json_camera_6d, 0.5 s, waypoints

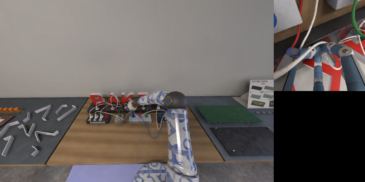R -81 167 903, -41 35 84, -63 -77 2, 3, tips 0 -4 141, 11 4 145, -12 3 145. Base. Camera 717, 0 -82 -58
{"arm": {"position": [-0.081, 0.167, 0.903], "rotation": [-0.659, 0.526, -0.537, -0.632, -0.775, 0.017], "gripper": 0.003, "thumb": [0.000, -0.004, 0.141], "index": [0.011, 0.004, 0.145], "middle": [-0.012, 0.003, 0.145]}, "base": [0.000, 0.000, 0.000]}

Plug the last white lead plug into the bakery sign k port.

{"arm": {"position": [-0.086, 0.150, 0.897], "rotation": [-0.660, 0.484, -0.575, -0.695, -0.683, 0.223], "gripper": 0.022, "thumb": [0.000, -0.018, 0.146], "index": [0.017, 0.010, 0.146], "middle": [-0.017, 0.009, 0.146]}, "base": [0.000, 0.000, 0.000]}
